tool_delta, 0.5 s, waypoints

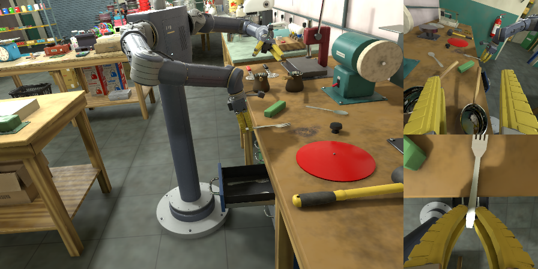R 133 557 1064, 22 97 -3, -13 0 -99, 13. L 307 354 1468, -12 30 -95, -95 -32 2, 110. Camera 885, -6 46 88, 99 12 0

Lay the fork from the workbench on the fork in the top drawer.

R438508442500500500495 L500500500
